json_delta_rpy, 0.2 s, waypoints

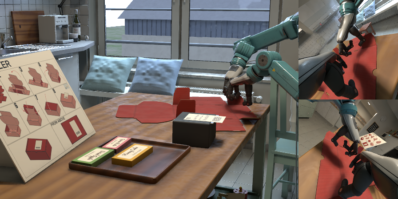R 432 -54 889, 9 10 -99, 66 74 13, 26, tips 16 18 106, 16 75 108, 7 43 74. L 433 46 888, 8 -10 -99, -65 74 -13, 27, tips 16 -18 107, 16 -76 108, 6 -43 74. Base. Camera 873 1628 1253, -6 -98 -21, -100 7 0

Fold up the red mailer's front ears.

{"right": {"position": {"x": 3.5, "y": 3.5, "z": -13.0}, "rotation": {"roll": 0.0, "pitch": 0.0, "yaw": -10.0}, "grip": 0.27, "thumb": {"thumb_x": 0.0, "thumb_y": 0.5, "thumb_z": 0.1}, "index": {"index_x": -0.5, "index_y": 0.7, "index_z": 0.0}, "middle": {"middle_x": 0.0, "middle_y": 0.0, "middle_z": 0.1}}, "left": {"position": {"x": 3.1, "y": -3.9, "z": -12.0}, "rotation": {"roll": -0.1, "pitch": -0.5, "yaw": 9.5}, "thumb": {"thumb_x": 1.0, "thumb_y": -0.3, "thumb_z": -0.8}, "index": {"index_x": 0.0, "index_y": -0.1, "index_z": 0.0}, "middle": {"middle_x": 0.0, "middle_y": 0.0, "middle_z": 0.1}}, "base": {"forward": 0.1, "left": -0.6, "turn_left": 0.0}}
